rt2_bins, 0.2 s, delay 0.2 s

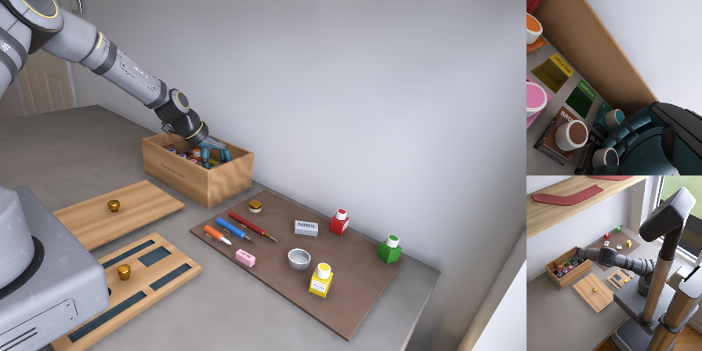R 580 134 64, -3 -18 -98, 98 -22 1, 17, tips 12 23 104, 17 53 105, 3 54 105. Base. Camera 47 -443 472, 70 55 -46, 65 -75 9

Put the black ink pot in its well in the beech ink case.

0 128 128 128 128 128 128 178 128 126 128 128 130 128 128 130 128 128 128 128
